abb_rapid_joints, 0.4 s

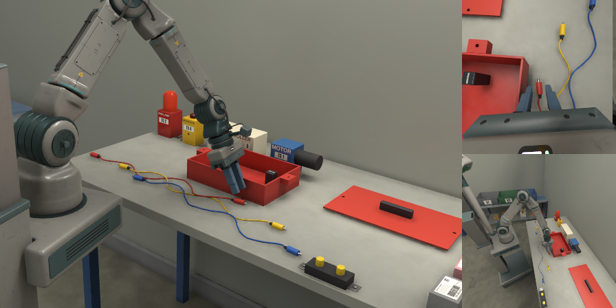R joints 11 36 -30 120 -16 17 77, 405 -344 850, -4 -42 -91, -99 10 0, 26. Torso joints 490. Base. Camera -875 -801 1470, 87 33 -36, 37 -93 5
MoveAbsJ [10.7,35.6,-30.0,119.6,-16.5,16.9,77.1], vmax, fine, tool0;
g_MoveTo 26.4;
Set_torso [490.0];
Set_base [0.0,0.0,0.0];

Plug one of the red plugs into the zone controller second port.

MoveAbsJ [11.0,39.8,-29.5,119.7,-15.4,12.9,77.9], vmax, fine, tool0;
Set_base [-0.1,0.0,0.0];
